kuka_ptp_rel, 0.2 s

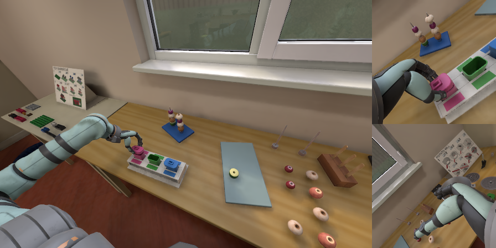R joints -9 48 69 140 -124 98 -111, 339 -406 343, 64 72 -29, 64 -70 -31, 81, tips 13 -10 103, 18 89 104, 3 90 105. L joints -21 68 29 119 98 -78 44, 359 453 99, -13 -23 -96, -98 -10 16, 30, tips 13 -17 104, 18 -59 105, 4 -59 105. Torso joints 204. Base. Head 29 33. Camera 159 44 562, 62 41 -67, 48 -87 -8

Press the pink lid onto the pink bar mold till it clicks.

L: PTP_REL {A1 -0.15, A2 -0.31, A3 -0.13, A4 0.15, A5 -0.35, A6 0.15, A7 -0.11}
L: GRIP(14.9)
